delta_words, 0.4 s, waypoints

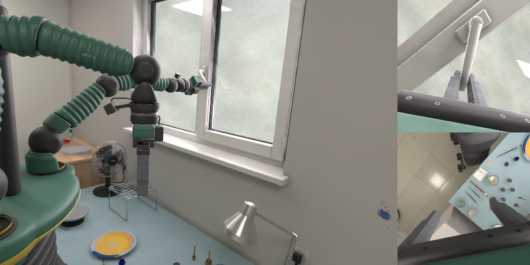R -122 248 600, 0 100 1, -19 -1 98, 110. L 55 25 1455, 73 -3 68, 50 -65 -57, 17. Base. Camera 868, 1 20 98, 100 -6 0

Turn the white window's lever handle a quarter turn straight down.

R right 1 down 1 away 1 tipaway 0 L left 31 down 29 away 47 tipaway 12 ccw 4 tipleft 17 close 17 B500500500
